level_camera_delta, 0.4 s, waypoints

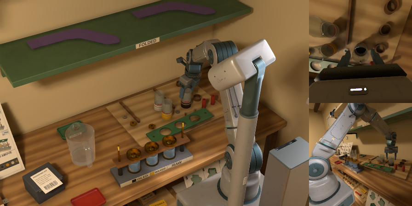R 139 1242 1734, -15 98 14, 69 0 72, 62. Base. Camera 1328, -1 60 80, 100 1 0

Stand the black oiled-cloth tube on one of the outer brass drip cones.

R500496499500500500483 B500500500
